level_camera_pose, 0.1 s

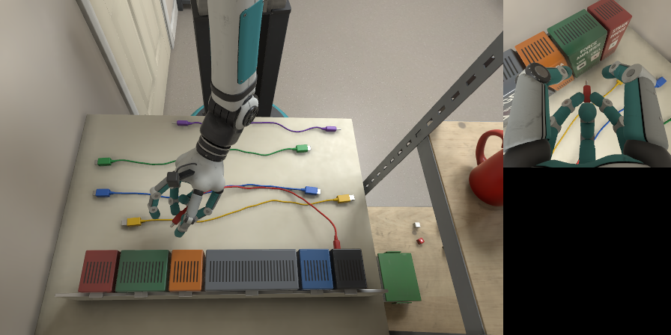R -108 652 203, -41 71 -57, -14 57 81, 40, tips 0 -51 147, 48 -16 147, 9 8 145, 13 -17 93, -10 -6 144. Base. Camera 756, 5 90 43, 100 -6 0
R473663301459571443486557581040t500500500i500500500m500500500r500500500l500500500 B500500500

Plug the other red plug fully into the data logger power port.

R473663301459571443486557581050t500472498i517495500m490491492l512507492
